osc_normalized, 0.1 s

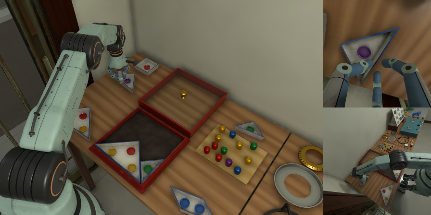R 555 359 50, -1 0 -100, -99 12 1, 22, tips 0 -18 147, 17 10 146, -16 10 146. Base. Camera -60 -417 920, 51 43 -75, 63 -77 -1

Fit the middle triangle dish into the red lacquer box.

[0.001, 0.002, -0.042, 0.000, 0.000, 0.000, 0.79, 0.000, 0.016, 0.000, -0.014, -0.008, 0.001, 0.014, -0.007, 0.001, 0.000, 0.000, 0.000]
